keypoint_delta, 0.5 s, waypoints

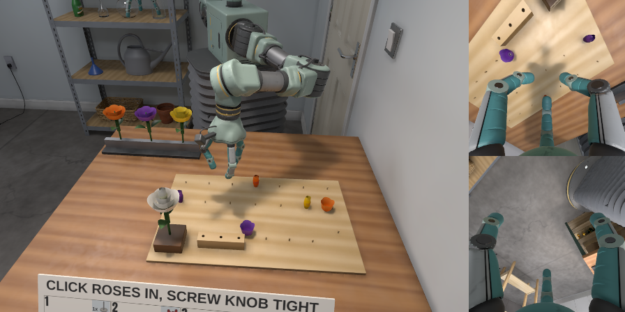R -443 328 1654, 0 100 0, 34 0 -94, 142, tips 0 -82 147, 71 41 147, -71 41 147. L -25 516 670, -6 100 -6, -97 -5 23, 48, tips 0 32 147, 27 -16 147, -28 -16 147. Base. Camera 672, 0 58 81, 100 0 0

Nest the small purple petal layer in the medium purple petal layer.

R500500500 L555576400499499477511499507t500500500i501500500m499500500 B500500500
